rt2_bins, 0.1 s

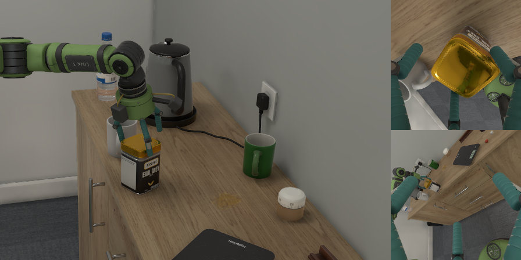R 439 -40 337, 45 84 -30, 81 -52 -25, 102. L 343 671 117, 3 26 -97, 82 -55 -13, 94. Camera 1235 -386 805, -52 74 -43, 80 60 6

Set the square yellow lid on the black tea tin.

0 128 128 128 128 128 128 0 127 128 128 128 128 128 106
